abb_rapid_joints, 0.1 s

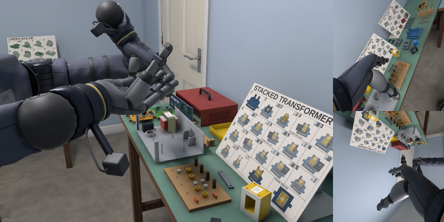R joints 102 53 -90 96 -5 26 -43, 616 -83 1276, 56 62 55, -16 73 -66, 96, tips 15 -12 123, 21 106 124, 4 106 125, -13 107 122, -28 104 102. L joints 90 39 -49 117 70 -115 64, 480 160 1151, 0 0 -100, -100 0 0, 96, tips 15 12 123, 21 -106 124, 4 -106 125, -13 -107 122, -28 -104 102. Torso joints 647. Base. Camera 768 -565 1397, -29 88 -37, 95 30 -2
T_ROB_R: MoveAbsJ [102.4,52.7,-89.7,96.4,-5.2,26.0,-42.8], vmax, fine, tool0;
T_ROB_R: g_MoveTo 96.0;
T_ROB_R: Set_thumb [15.0,-12.1,123.1];
T_ROB_R: Set_index [21.1,105.7,124.2];
T_ROB_R: Set_middle [4.0,106.4,125.3];
T_ROB_R: Set_ring [-12.5,106.7,121.6];
T_ROB_R: Set_little [-28.2,104.4,102.2];
T_ROB_L: MoveAbsJ [89.8,38.9,-49.2,117.2,69.9,-115.1,63.5], vmax, fine, tool0;
T_ROB_L: g_MoveTo 96.0;
T_ROB_L: Set_thumb [15.1,12.0,123.1];
T_ROB_L: Set_index [21.1,-105.7,124.2];
T_ROB_L: Set_middle [4.0,-106.2,125.3];
T_ROB_L: Set_ring [-12.5,-106.9,121.5];
T_ROB_L: Set_little [-28.1,-104.4,102.2];
Set_torso [646.7];
Set_base [0.0,0.0,0.0];

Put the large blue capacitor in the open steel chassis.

T_ROB_R: MoveAbsJ [101.7,48.9,-91.9,92.6,9.8,16.2,-33.1], vmax, fine, tool0;
T_ROB_R: Set_thumb [14.9,-12.0,123.1];
T_ROB_R: Set_index [21.1,105.6,124.3];
T_ROB_R: Set_middle [3.9,106.3,125.3];
T_ROB_R: Set_ring [-12.6,106.7,121.6];
T_ROB_R: Set_little [-28.2,104.3,102.2];
T_ROB_L: MoveAbsJ [89.9,38.8,-49.2,117.1,69.9,-115.1,63.5], vmax, fine, tool0;
